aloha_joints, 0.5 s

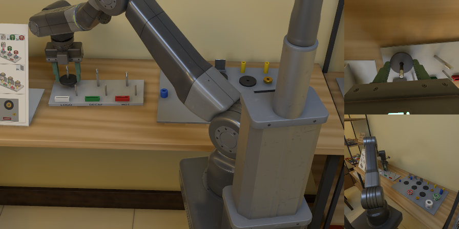R joints -46 62 52 0 66 52, 577 432 50, 1 0 -100, -11 -99 0, 56. Torso joints 442. Base. Camera -807 298 975, 77 -12 -62, -14 -99 1
[-0.795, 1.088, 0.900, -0.008, 1.146, 0.909, 0.51, 0.442, 0.000, 0.000, 0.000]

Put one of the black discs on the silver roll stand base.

[-0.795, 1.118, 0.908, -0.007, 1.106, 0.908, 0.42, 0.442, 0.000, 0.000, 0.000]
